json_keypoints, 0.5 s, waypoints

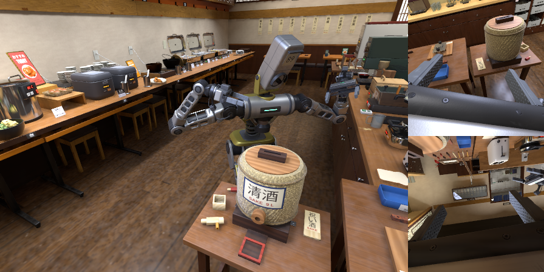R 260 -214 1150, 51 83 -22, -86 50 -11, 110. L 264 279 1124, 71 -64 -30, -70 -61 -37, 110. Base. Camera 1139 -547 1446, -88 15 -45, 18 98 -3
{"right": {"points": [198.7, -313.1, 1176.7, 316.0, -246.3, 1156.7, 204.4, -181.0, 1142.8]}, "left": {"points": [179.5, 355.9, 1159.1, 218.6, 239.4, 1099.6, 310.2, 318.3, 1147.5]}, "base": [0.0, 0.0, 0.000]}

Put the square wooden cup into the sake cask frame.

{"right": {"points": [198.1, -313.8, 1176.5, 315.5, -247.1, 1156.8, 204.0, -181.7, 1142.7]}, "left": {"points": [179.3, 355.1, 1159.5, 218.4, 238.7, 1099.8, 310.0, 317.5, 1147.8]}, "base": [39.2, 2.8, 0.143]}
